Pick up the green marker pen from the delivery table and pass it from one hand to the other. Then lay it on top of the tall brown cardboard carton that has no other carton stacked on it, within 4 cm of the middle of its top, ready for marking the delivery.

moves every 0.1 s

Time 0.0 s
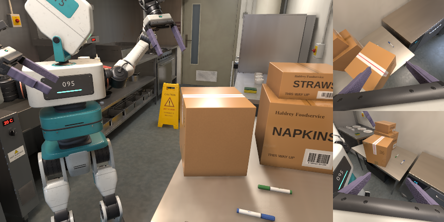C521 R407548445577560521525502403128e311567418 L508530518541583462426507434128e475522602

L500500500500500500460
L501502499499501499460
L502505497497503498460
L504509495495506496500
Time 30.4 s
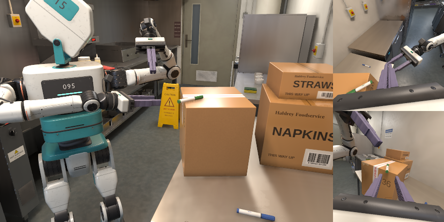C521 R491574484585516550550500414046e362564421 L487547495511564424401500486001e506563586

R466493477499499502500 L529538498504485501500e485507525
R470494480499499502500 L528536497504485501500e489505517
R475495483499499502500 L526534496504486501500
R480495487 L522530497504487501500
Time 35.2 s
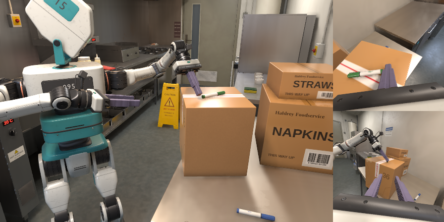C521 R472570471585521549550500414046e343567416 L538576512535573441414500449000e487567608

L482470491498500499540e513498489
L482464491497500499540e519498485
L481461491497500499540
L481462491498500499535
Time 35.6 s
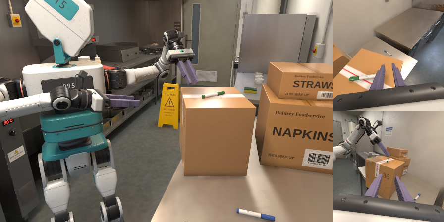C521 R472570471585521549550500414046e343567416 L530561508537570439414500449036e494566602

L483465491498500498500
L487471493498500499500
L489477495498500499500
L492483496
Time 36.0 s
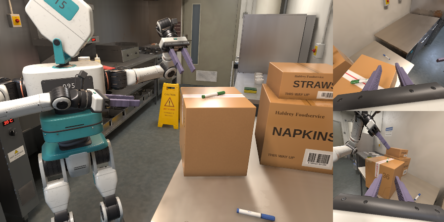C521 R472570471585521549550500414046e343567416 L524548505538568437414500448050e503563591

L494488497
L497494498
hold
hold
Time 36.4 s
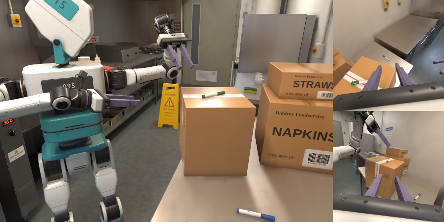C521 R472570471585521549550500414046e343567416 L522544504538567437414500448050e506562586

hold
L500500500
hold
hold
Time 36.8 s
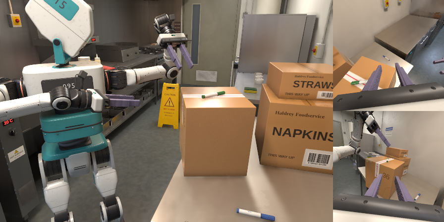C521 R472570471585521549550500414046e343567416 L522544504538567437414500448050e506562586

hold
hold
hold
hold
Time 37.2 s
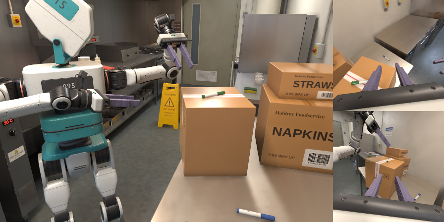C521 R472570471585521549550500414046e343567416 L522544504538567437414500448050e506562586

done
